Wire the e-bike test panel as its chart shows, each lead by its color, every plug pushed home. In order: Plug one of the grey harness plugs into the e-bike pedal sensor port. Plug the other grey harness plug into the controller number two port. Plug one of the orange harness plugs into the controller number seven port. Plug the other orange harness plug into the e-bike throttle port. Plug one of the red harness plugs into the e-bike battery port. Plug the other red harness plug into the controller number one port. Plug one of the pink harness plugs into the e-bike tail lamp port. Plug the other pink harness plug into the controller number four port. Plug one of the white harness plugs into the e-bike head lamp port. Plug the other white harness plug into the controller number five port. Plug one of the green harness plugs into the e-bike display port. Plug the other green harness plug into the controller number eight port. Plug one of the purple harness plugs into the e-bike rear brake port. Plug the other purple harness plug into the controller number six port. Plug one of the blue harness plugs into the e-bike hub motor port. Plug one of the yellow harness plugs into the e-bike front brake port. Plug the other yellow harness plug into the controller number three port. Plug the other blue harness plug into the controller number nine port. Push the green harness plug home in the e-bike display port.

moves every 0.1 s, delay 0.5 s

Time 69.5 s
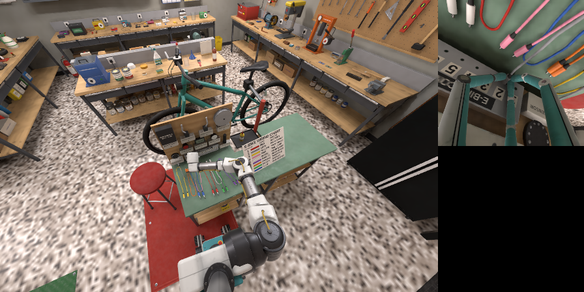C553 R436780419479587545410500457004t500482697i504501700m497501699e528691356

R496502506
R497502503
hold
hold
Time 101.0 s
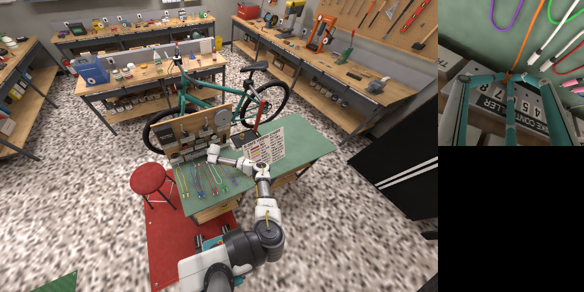C553 R474780435480587545409500459001t500488696i504496699m497497699e557697352

Rt500500502
R498502502t500504501i497501500m503501500
Rt500494500i501502500m500502500
Rt500495499
R499502502t500495499
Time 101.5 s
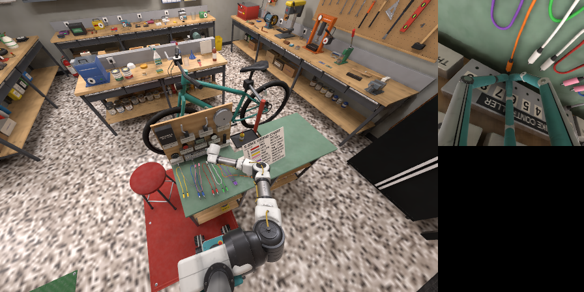C553 R474780435480587545409500459003t500486699i505501700m495500700e557697352

Rt500493500
Rt500492501
Rt500491501
Rt500495500
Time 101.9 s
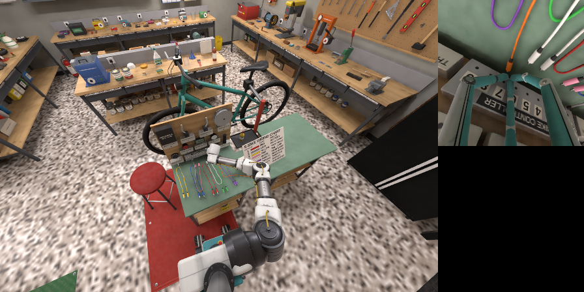C553 R474780435480587545409500459007t500483699i506503700m494503700e557697352

hold
hold
hold
R500505501499496501500
